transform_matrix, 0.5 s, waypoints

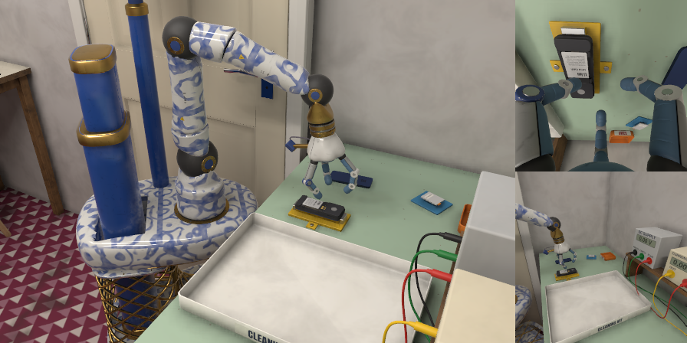R 378 -201 64, 17 -14 -98, 91 41 10, 63, tips 0 -40 142, 34 20 142, -34 19 141. Base. Camera 53 -1119 698, 13 84 -52, 99 -16 -1
matrix: -0.388 0.906 0.168 0.378 0.901 0.411 -0.136 -0.201 -0.192 0.098 -0.976 0.064; gripper: 0.063; thumb: 0.000 -0.040 0.142; index: 0.034 0.020 0.142; middle: -0.034 0.019 0.141
base: 0.000 0.000 0.000

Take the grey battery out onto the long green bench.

matrix: -0.364 0.912 0.192 0.347 0.906 0.394 -0.153 -0.224 -0.215 0.119 -0.969 0.064; gripper: 0.064; thumb: 0.000 -0.041 0.141; index: 0.034 0.019 0.142; middle: -0.034 0.020 0.141
